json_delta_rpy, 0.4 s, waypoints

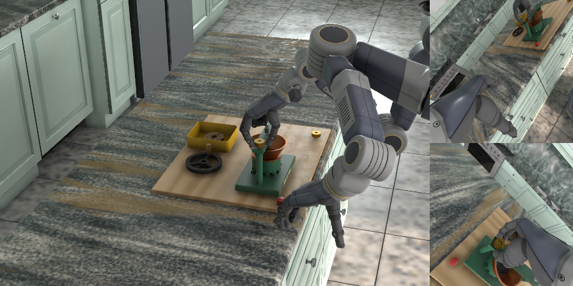R 506 -149 1040, -1 0 -100, 100 0 -1, 27, tips 16 29 124, 25 70 126, 7 71 126, -9 40 60, -21 40 54. L 368 290 1084, 0 0 -100, -82 57 0, 96, tips 15 12 123, 21 -105 124, 4 -106 125, -13 -107 122, -28 -104 102. Base. Camera 384 1392 1865, 14 -87 -47, -99 -14 -3

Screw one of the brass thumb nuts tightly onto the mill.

{"right": {"position": {"x": 1.8, "y": -1.0, "z": 0.2}, "rotation": {"roll": 0.5, "pitch": -0.1, "yaw": 51.2}, "grip": 0.29, "thumb": {"thumb_x": 0.0, "thumb_y": -3.0, "thumb_z": 0.0}, "index": {"index_x": 0.0, "index_y": -1.3, "index_z": -0.1}, "middle": {"middle_x": 0.1, "middle_y": -0.8, "middle_z": -0.1}, "ring": {"ring_x": 0.0, "ring_y": 0.0, "ring_z": 2.0}, "little": {"little_x": 0.0, "little_y": 0.0, "little_z": 2.0}}, "left": {"position": {"x": 1.0, "y": 0.9, "z": -0.6}, "thumb": {"thumb_x": 0.0, "thumb_y": -0.3, "thumb_z": 0.1}, "index": {"index_x": 0.0, "index_y": -0.3, "index_z": -0.1}}, "base": {"forward": 0.1, "left": 0.1, "turn_left": 0.0}}
